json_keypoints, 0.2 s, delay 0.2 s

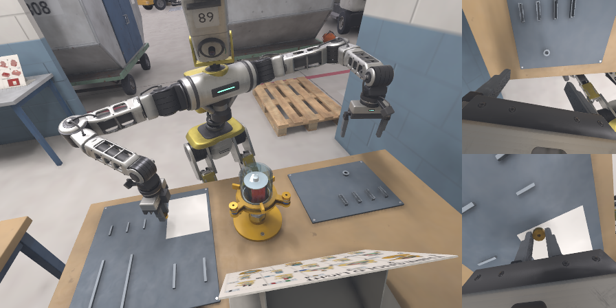R 291 -382 53, 0 0 -100, -84 55 0, 25. L 466 347 178, 0 0 -100, -62 -79 0, 110. Base. Camera 850 -358 676, -71 33 -63, 49 87 -10
{"right": {"points": [291.0, -381.6, 172.9, 309.8, -393.8, 52.9, 272.5, -369.2, 52.9]}, "left": {"points": [466.4, 346.9, 298.4, 425.9, 295.5, 178.7, 506.1, 397.7, 178.2]}, "base": [0.0, 0.0, 0.000]}

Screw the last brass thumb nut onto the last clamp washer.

{"right": {"points": [304.9, -320.9, 203.3, 314.8, -324.0, 83.4, 295.3, -318.0, 83.3]}, "left": {"points": [466.5, 346.9, 298.4, 425.9, 295.5, 178.7, 506.2, 397.8, 178.1]}, "base": [-0.2, 0.0, 0.000]}
